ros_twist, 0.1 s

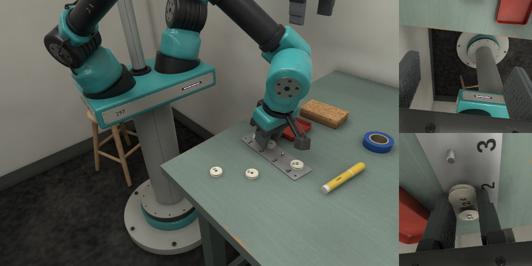R 604 67 825, -27 1 -96, -4 -100 0, 27. L 525 279 1062, 0 0 -100, 0 -100 0, 94. Camera 999 -349 1258, -71 40 -58, 55 83 -9

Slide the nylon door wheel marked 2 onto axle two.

right_twist: {linear: {x: -0.002, y: 0.000, z: 0.001}, angular: {x: 0.00, y: -0.18, z: 0.00}}
right_gripper: {position: 0.000}
left_twist: {linear: {x: 0.000, y: 0.000, z: 0.000}, angular: {x: 0.00, y: 0.00, z: 0.00}}
left_gripper: {position: 0.094}
